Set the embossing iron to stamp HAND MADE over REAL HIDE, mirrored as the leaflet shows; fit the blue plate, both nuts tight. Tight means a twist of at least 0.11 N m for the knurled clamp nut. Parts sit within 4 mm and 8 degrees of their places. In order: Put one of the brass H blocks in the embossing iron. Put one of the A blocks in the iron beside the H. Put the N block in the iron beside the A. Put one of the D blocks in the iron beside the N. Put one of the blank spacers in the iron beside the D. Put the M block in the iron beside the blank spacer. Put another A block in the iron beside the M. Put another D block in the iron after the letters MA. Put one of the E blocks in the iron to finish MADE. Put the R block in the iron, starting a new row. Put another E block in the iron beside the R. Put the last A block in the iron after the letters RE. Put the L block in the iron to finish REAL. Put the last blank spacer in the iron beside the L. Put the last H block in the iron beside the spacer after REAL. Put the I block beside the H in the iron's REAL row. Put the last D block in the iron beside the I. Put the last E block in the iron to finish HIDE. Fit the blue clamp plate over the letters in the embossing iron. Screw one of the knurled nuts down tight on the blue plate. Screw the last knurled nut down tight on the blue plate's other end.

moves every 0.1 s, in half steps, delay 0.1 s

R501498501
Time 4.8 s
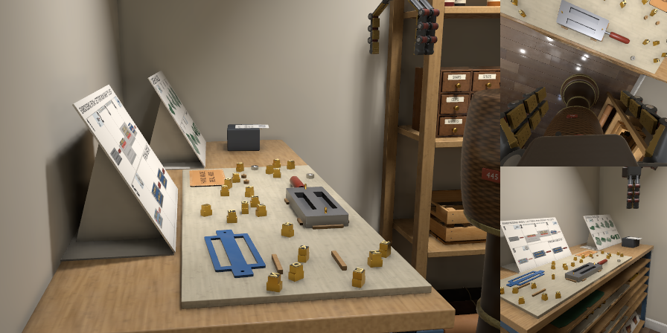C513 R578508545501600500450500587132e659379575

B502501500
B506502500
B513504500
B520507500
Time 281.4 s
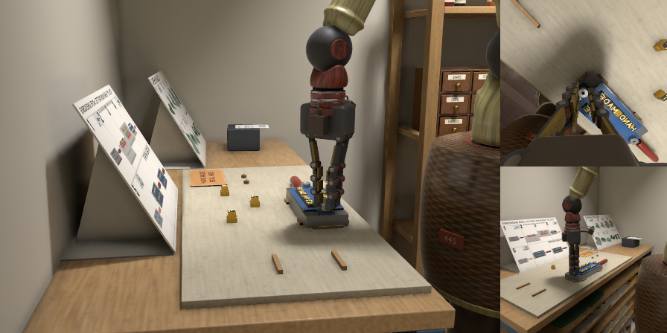C513 R535573499501600501424500565017e591418520

R501498501500616500500
R501498501500616500500
R501498501500616500500
R501498501500614500500
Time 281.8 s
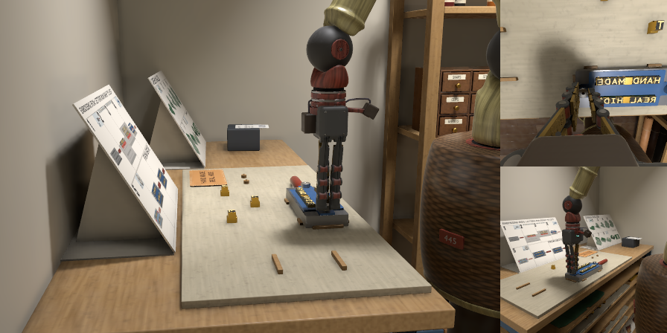C513 R535573499501600501497499600017e592418520

R501498501499614501500
R501498501499616501500
R501498501500616500500
R501498501500614500500
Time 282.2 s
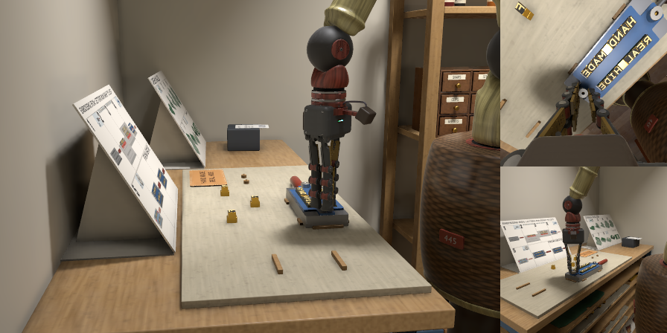C513 R535573499501600501572499569017e592418520

R501498501499614501500
R501498501499616501500
R501498501500616500500
R501498501500616500500
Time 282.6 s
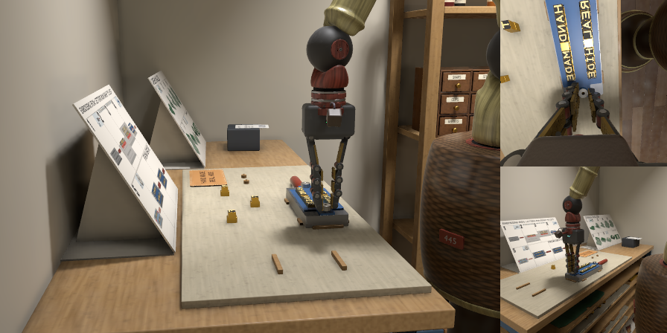C513 R535573499501600500600499492017e592418520

R501498501501614501500
R500498503501606501500
R500498503500568500500
R500498503500528500500
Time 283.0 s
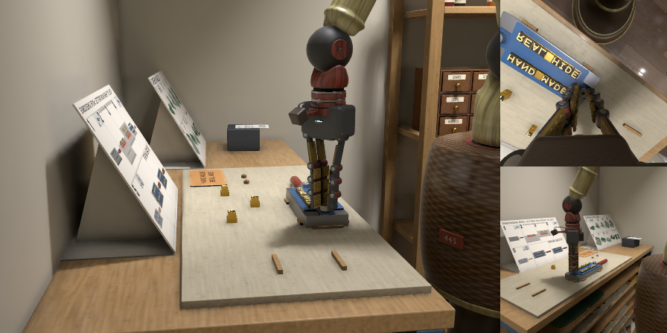C513 R535573499501600500563500422017e592418520

hold
hold
R501498501500498500514
R501498501500498500508
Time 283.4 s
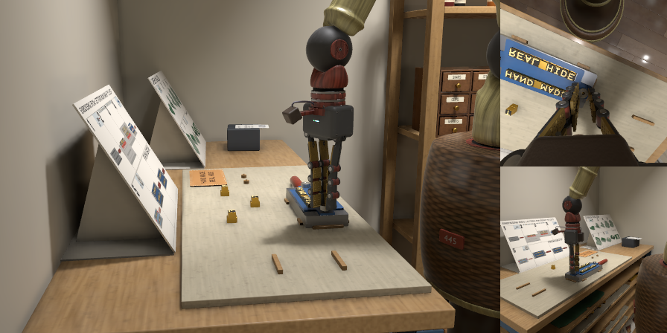C513 R535573499501600500553500415017e591419520

hold
hold
hold
hold
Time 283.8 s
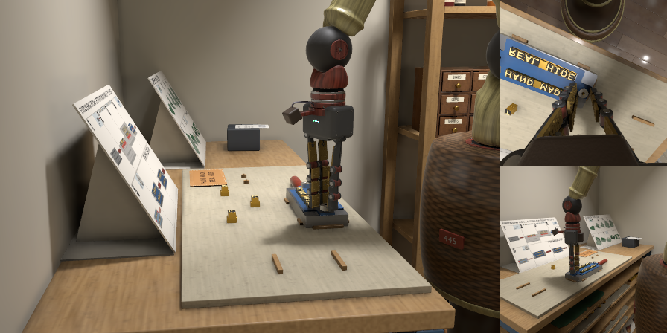C513 R535573499501600500553500415025e591419520

R501496501500494500500
R502494504499454501500
R502492504499412501500
R503494503501390501500
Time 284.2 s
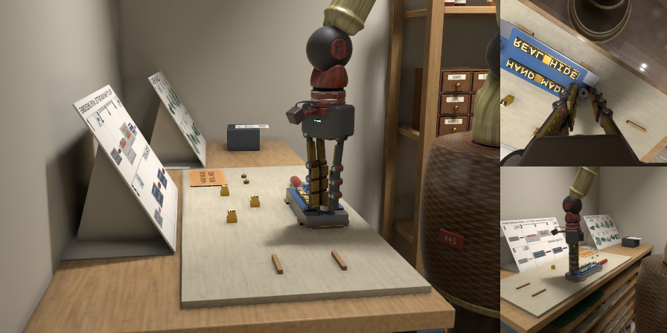C513 R535573499501600500571499429025e592418520

R501496501501384501500
R501496501500384500500
R501496501500386500500
R501498501500386500500
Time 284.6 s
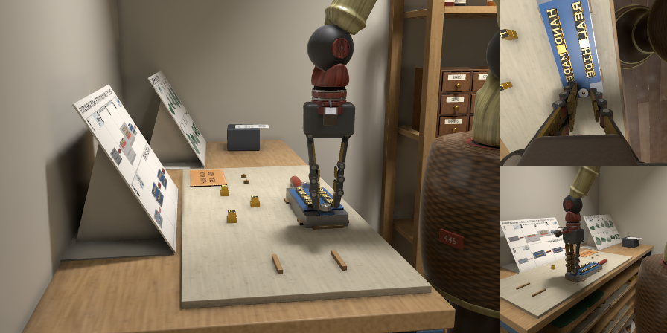C513 R535573499500600500600500504025e592418520

R501498501500384500500
R500496503500384500500
R500496503500384500500
R501498501500386500500
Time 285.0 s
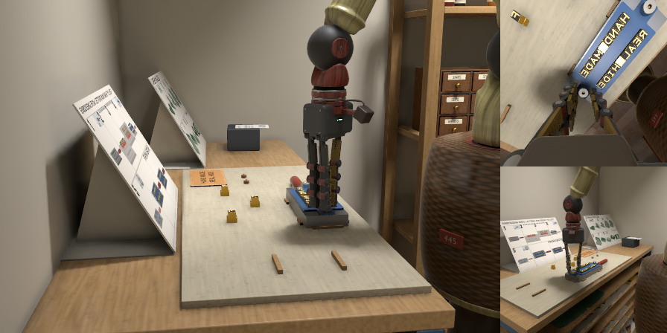C513 R535573499500600500563500577025e592418520

R501498501500386500500
R501498501501384501500
R500496503501384501500
R501496501500384500500
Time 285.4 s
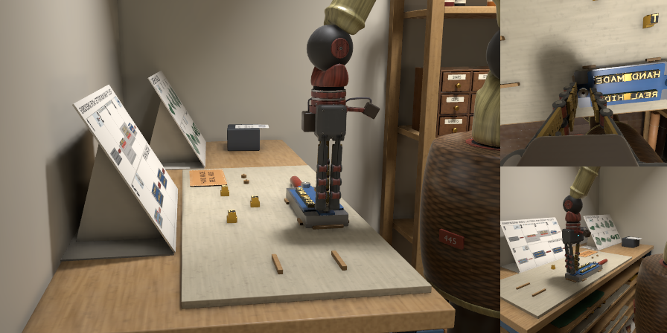C513 R535573499500600500485500599025e592418520

R501496501500386500500
R501498501500386500500
R501498501501384501500
R501498501501384501500
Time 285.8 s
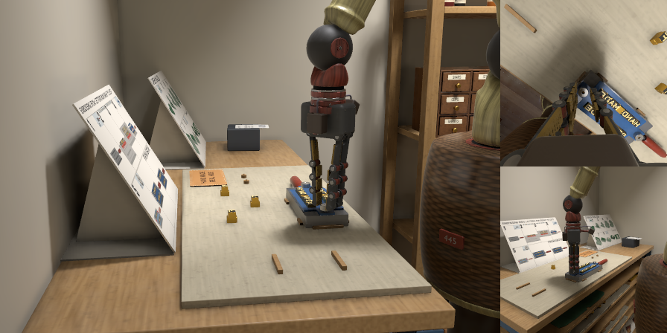C513 R535573499501600500417501555025e592418520

R501498501500384500500
R501496501500386500500
R501496501500386500500
R503498500500384500500
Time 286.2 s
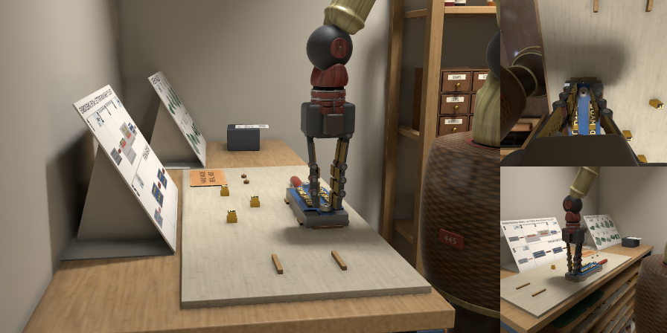C513 R535573499500600500403500475025e592418520

R501498501500384500500
R501498501501384501500
R501496501501386501500
R503500500500386500500
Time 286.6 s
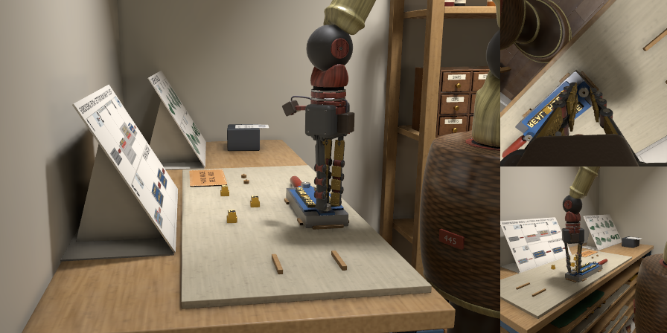C513 R535573499500600501455501411025e592418520

R501502501500392500483
R501502501500430500500
R501498501
hold
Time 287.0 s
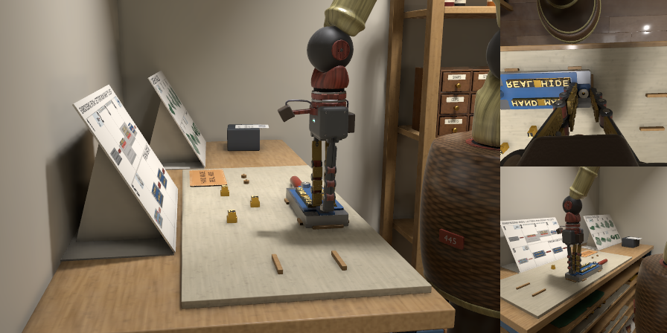C513 R535573499500600501515500401022e592418520

hold
hold
hold
hold
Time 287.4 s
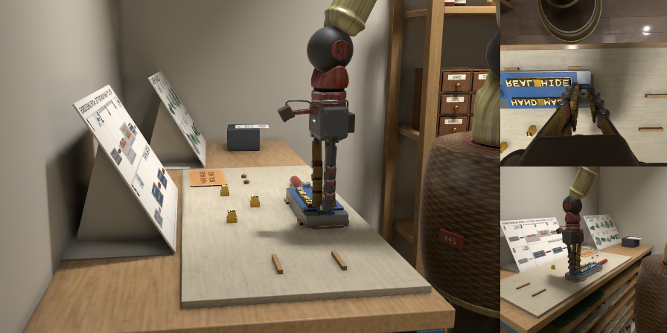C513 R535573499500600500514500401017e592418520

R503496503500508500500
R503496503500546500500
R501496501500588500500
R501496501499610499500
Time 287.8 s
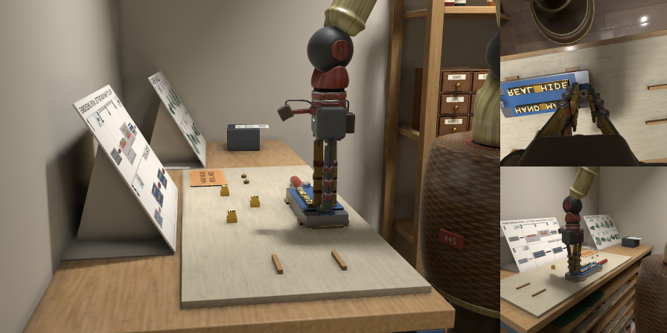C513 R535573499500600500492500400017e592418520

R501496501497614500500
R501496501499616501500
R501496501500616500500
R501496501500616500500
